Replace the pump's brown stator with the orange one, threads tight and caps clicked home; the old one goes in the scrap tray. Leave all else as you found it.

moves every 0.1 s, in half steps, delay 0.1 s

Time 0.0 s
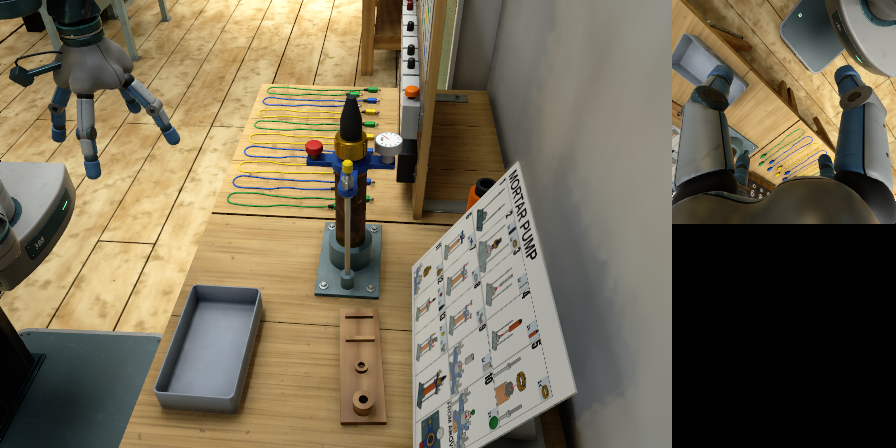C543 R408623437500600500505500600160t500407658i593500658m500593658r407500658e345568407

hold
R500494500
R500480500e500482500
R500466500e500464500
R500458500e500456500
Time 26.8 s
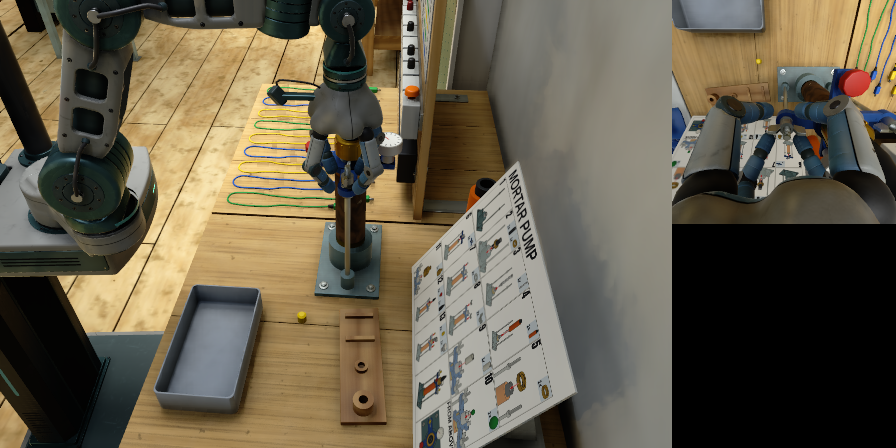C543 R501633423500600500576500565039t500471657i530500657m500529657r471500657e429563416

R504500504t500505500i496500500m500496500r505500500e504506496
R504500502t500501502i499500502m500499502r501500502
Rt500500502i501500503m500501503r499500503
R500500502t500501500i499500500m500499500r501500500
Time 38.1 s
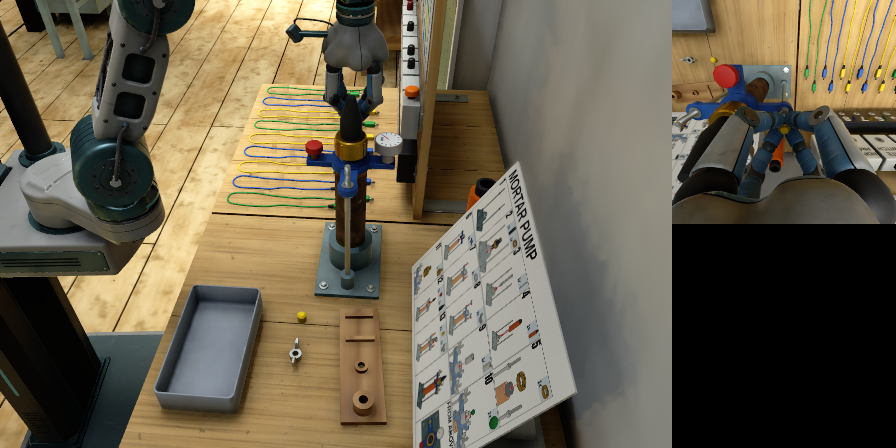C543 R504625461500600500576500565008t500487657i514500657m500515657r486500657e438565433

R478478503
R457494507
R435518512
R421540513
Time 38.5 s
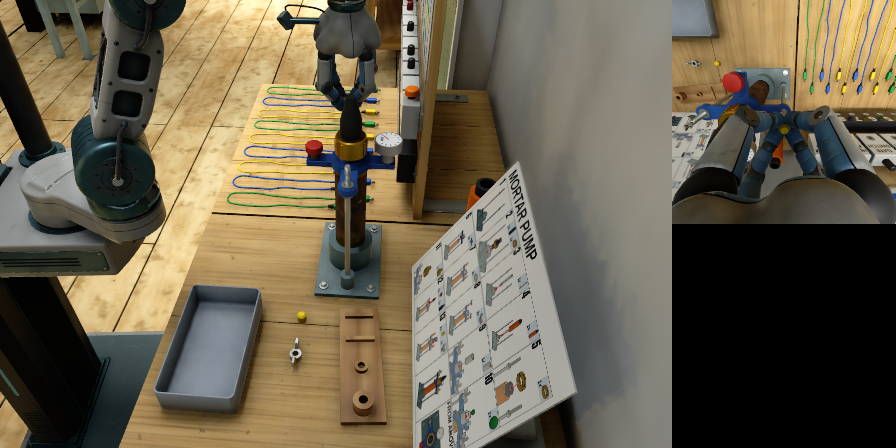C543 R500622461500600500576500565008t500487657i514500657m500515657r486500657e434563432

R417560512
R421572511
R429582507
R437586506
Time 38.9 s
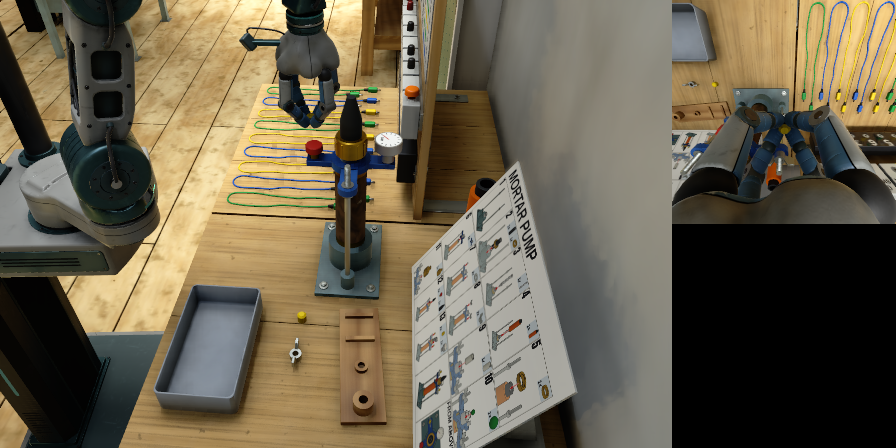C543 R483634464500600500576500565008t500487657i514500657m500515657r486500657e422560427

R442590504
R446592504
R450594503
R452596503
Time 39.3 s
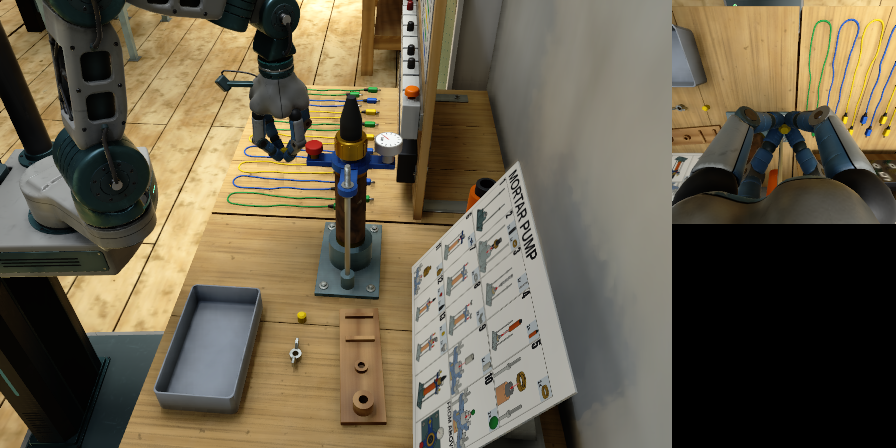C543 R469656466500600500576500565008t500487657i514500657m500515657r486500657e419560426

R452596503e513512515
R452596503
R454596501
R462596501
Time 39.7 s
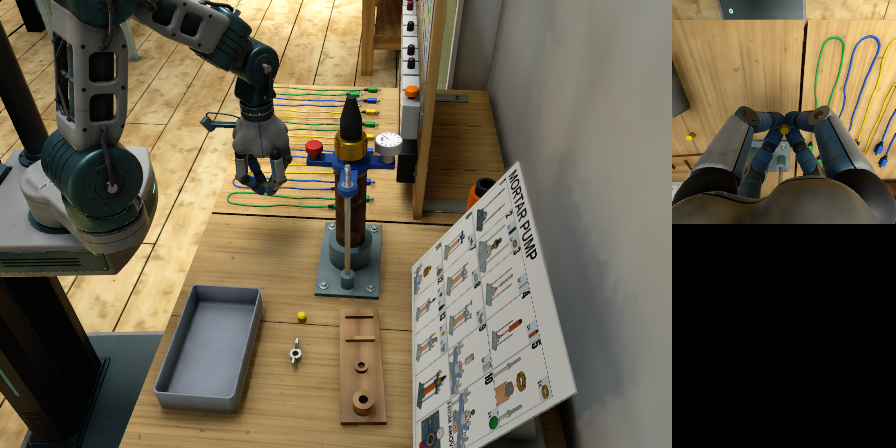C543 R460674466500600500576500565008t500487657i514500657m500515657r486500657e421562429

R476584500
R488566499t500526483i463500470
R496544500
R500528500t500520488i470500479m500469479r529500480
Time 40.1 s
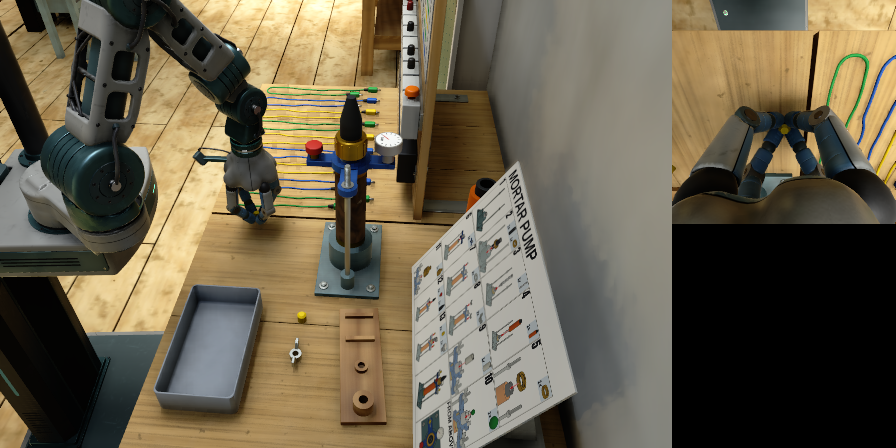C543 R454692466500600500576500565008t500487657i514500657m500515657r486500657e428566438

R500512500t500507496i489500494m500489494r511500494
Rt500499500i501500500m500501500r499500500
Rt500497500i503500500m500503500r497500500
Rt500496500i505500500m500505500r495500500
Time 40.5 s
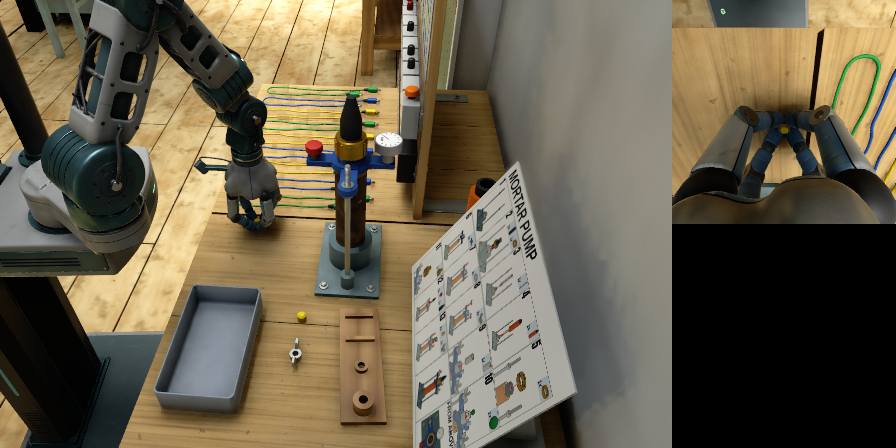C543 R454696466500600500576500565011t500486658i515500658m500516658r485500657e430568441

Rt500491499i509500499m500509499r491500499
Rt500492500i507500500m500507500r494500500
Rt500495500i504500500m500503500
hold
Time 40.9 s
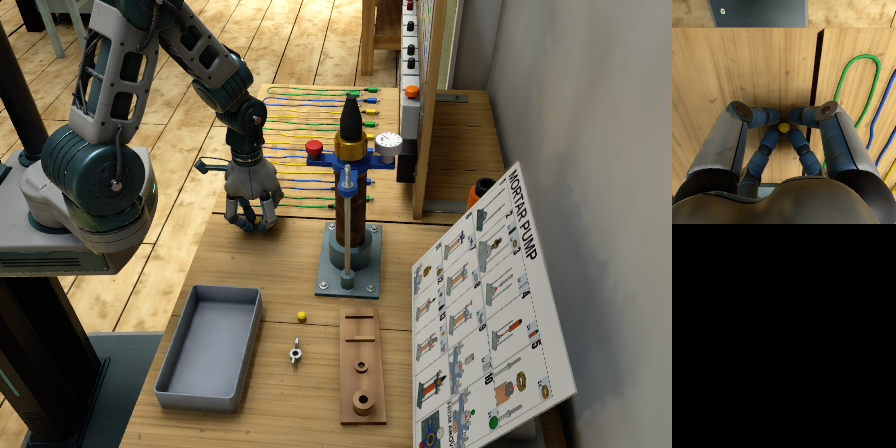C543 R454696466500600500576500565028t500477657i523500657m500524657r477500657e430568441

hold
R500484500
R502466500t500496500i505500500m500504500r495500500
R504450500
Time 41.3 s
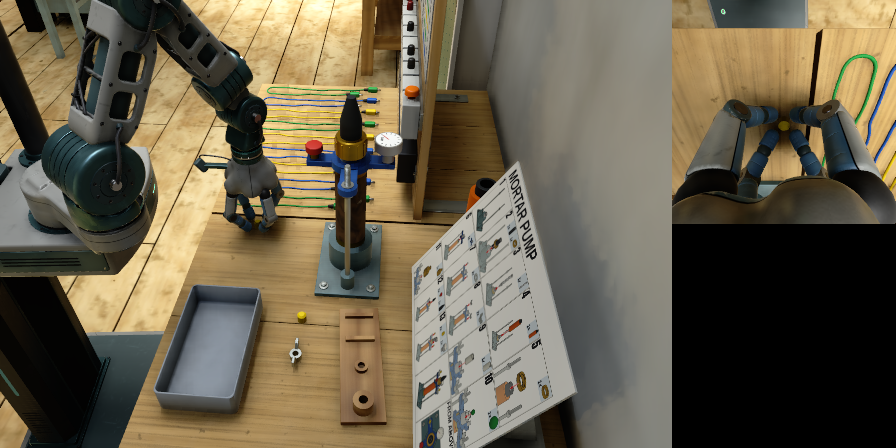C543 R454694467500600500576500565029t500476657i524500657m500524657r476500657e430567440

R510442503t500495500i506500500m500506500r494500500
R518438505t500493500i507500500m500507500r493500500
R524440506m500506500
R526440506t500492500i508500500m500509500r492500500
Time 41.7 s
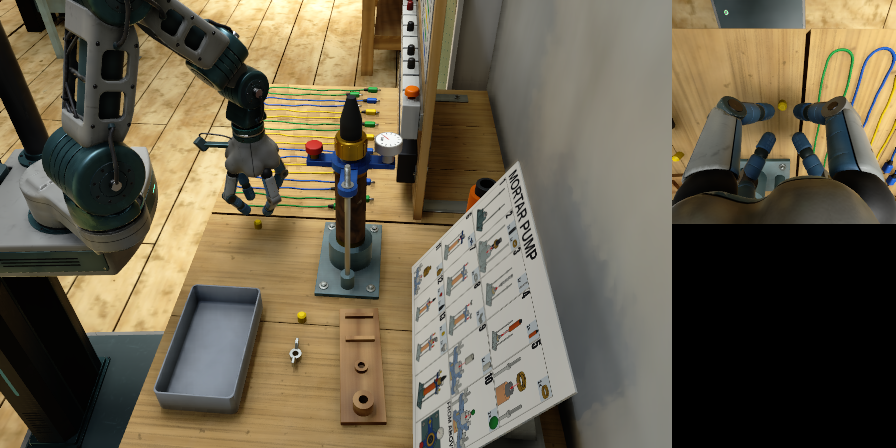C543 R457681467500600500576500565044t500468657i531500657m500531657r469500657e424563433

R528442506t500495500m500506500
R530442506t500491500i510500500m500510500r490500500
R530442506t500495500i506500500m500505500r494500500
R530442508t500490500i510500500m500510500r490500500
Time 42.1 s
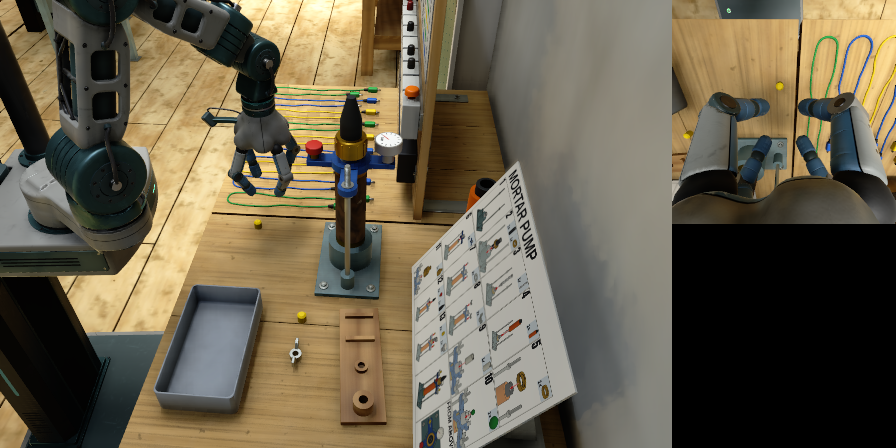C543 R464667468500600500576500565064t500458657i541500657m500541658r459500658e420561428

R530444508t500495500i505500500m500505500r495500500
R530444506t500489500i511500500m500511500r489500500
R530442506t500495500i505500500m500505500r495500500
R530442506t500489500i512500500m500512500r488500500
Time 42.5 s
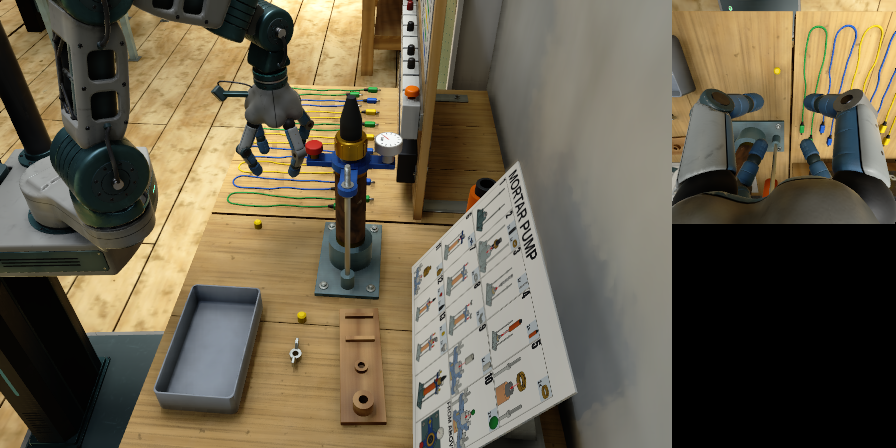C543 R469656469500600500576500565081t500449658i550500658m500550658r450500658e420560427

R530442506t500495500i506500500m500506500r494500500
R530444508t500489500i512500500m500512500r488500500
R530444508t500495500i505500500m500506500r495500500
R530444506t500489500i512500500m500512500r488500500
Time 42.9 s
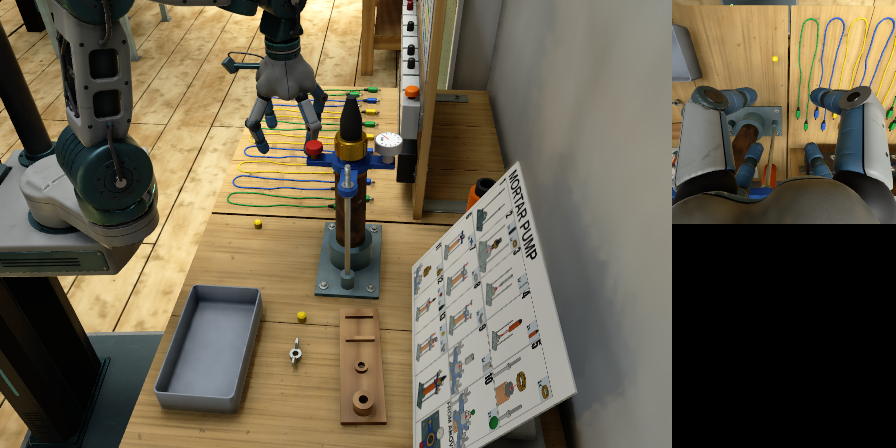C543 R475644471500600500576500565102t500439658i560500658m500560658r440500658e420560427

R530442506t500495500i506500500m500506500r494500500
R530442506t500489500i512500500m500511500r488500500
R530444508
R532452508
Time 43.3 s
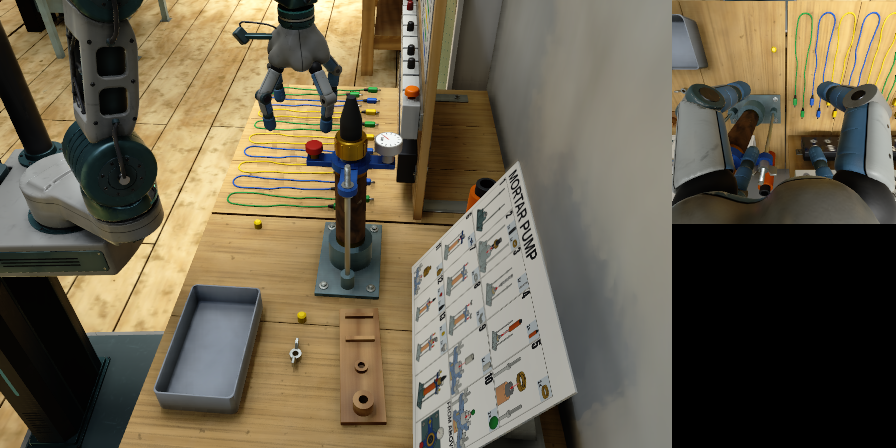C543 R482631472500600500576500565123t500429658i571500658m500570658r429500658e423560429

R528468506
R520500505
R508530503e512508501
R502542500
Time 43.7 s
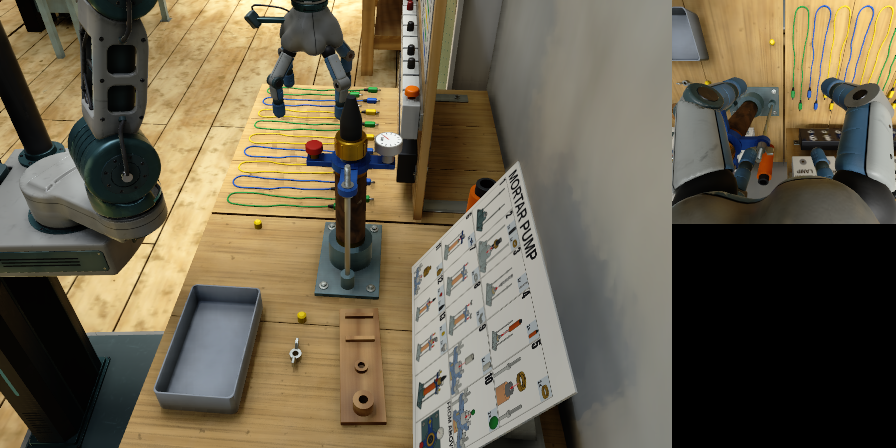C543 R487628473500600500576500565129t500425658i574500658m500574658r426500658e427561432

R500536498
R500522500
hold
R500500500
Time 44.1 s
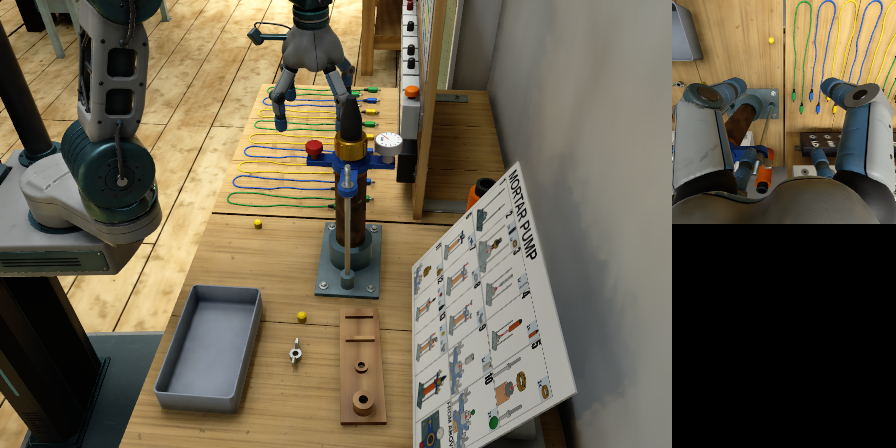C543 R487634473500600500576500565129t500425658i575500658m500574658r426500658e428562432

hold
R502500498
R507500490
R513500481
R525500480
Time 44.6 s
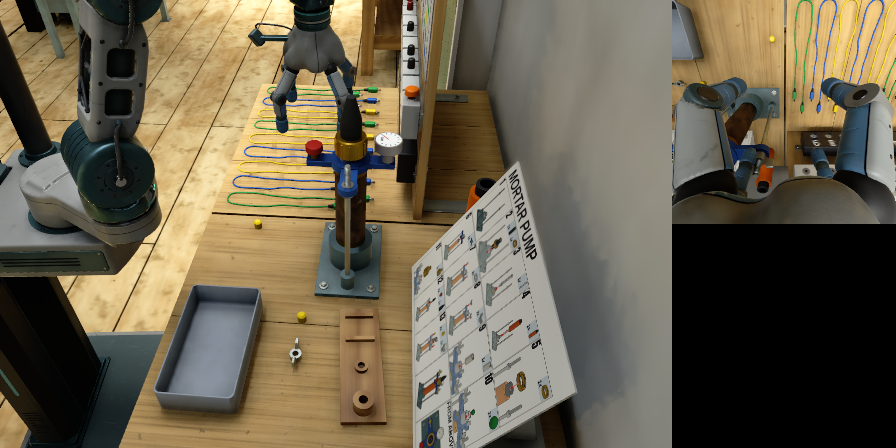C543 R488633471500600500576500565129t500425658i575500658m500574658r426500658e428562432

R533498484
R538500497
R539500511r497500499
R530500526r496500499
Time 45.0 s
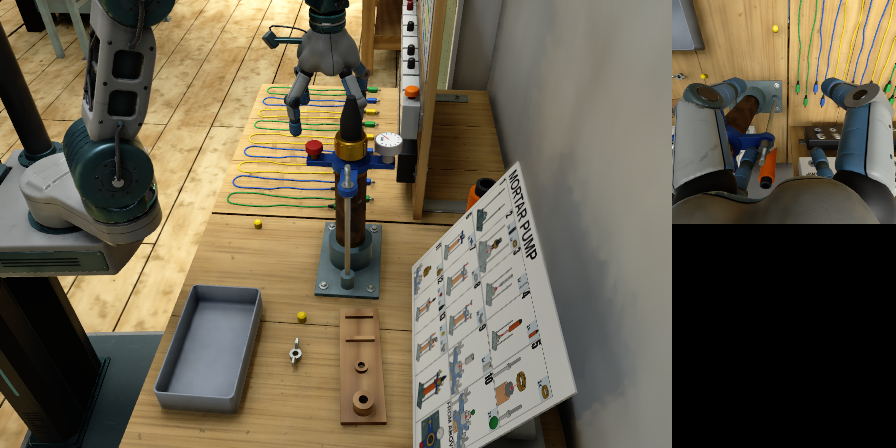C543 R494633469500600500576500565129t500425658i575500658m500574658r428500658e432563433

R520500537
R503500540
R489500539
R476498530
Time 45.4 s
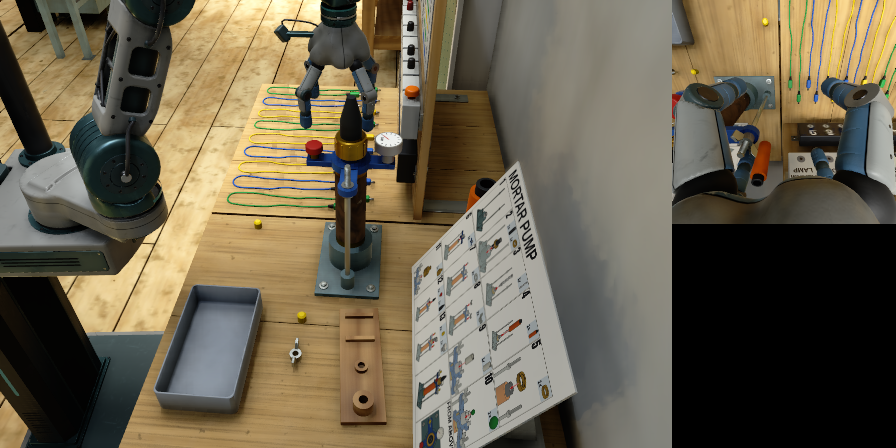C543 R497633476500600500576500565129t500425658i575500658m500574658r422500657e437565438

R466498522r504500501
R460500505r506500501
R460500491r508500501
R466500474r508500501
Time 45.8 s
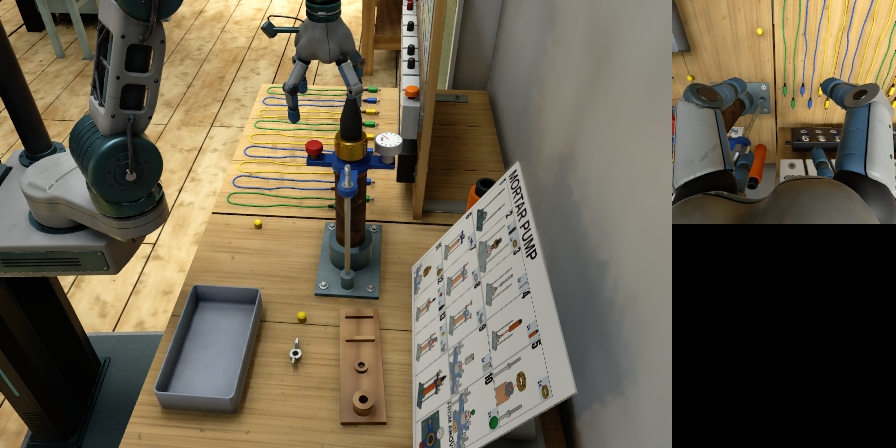C543 R490633480500600500576500566129t500425658i575500658m500574658r423500657e431563437

R478498462r507500501
R495498458
R509500460
R522500467r497500500
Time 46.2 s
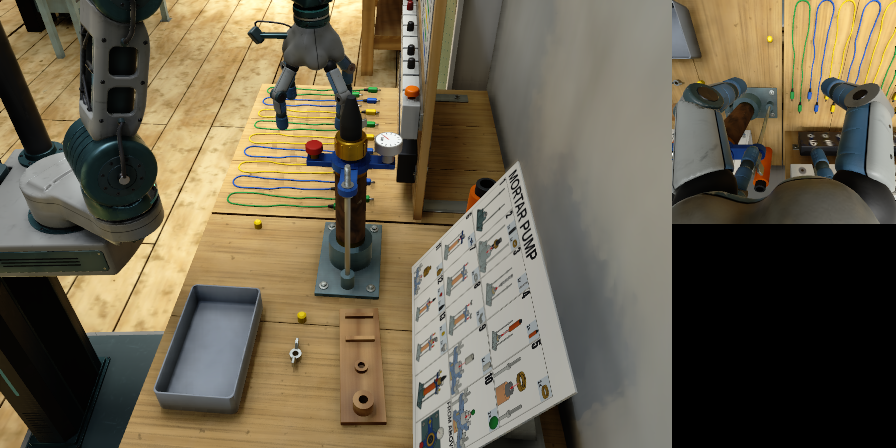C543 R488633472500600500576500566129t500425658i575500658m500574658r432500658e428562432

R534500476r495500500
R541500491r492500499
R540500507r490500499
R532500524r490500499
